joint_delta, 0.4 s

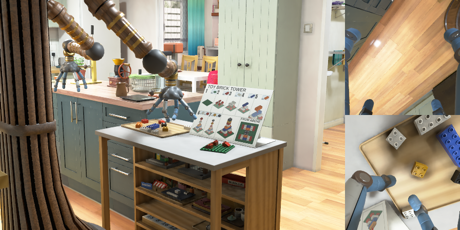R joints 47 43 -93 89 43 -88 23, 635 -166 84, -1 0 -100, 93 37 -1, 41, tips 0 -30 179, 146 0 158, 0 30 179, -146 0 158. L joints -4 47 86 97 -48 -98 1, 454 675 187, 0 0 -100, 0 -100 0, 195, tips 0 110 179, 110 0 179, 0 -110 179, -110 0 179. Torso joints 567. Base. Camera -770 -1884 529, 62 76 -19, 77 -64 0

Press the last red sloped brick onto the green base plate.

R305524586375522532544499t500501499i499500500m500500500r500500500 L501500500500500499499500 B500500500
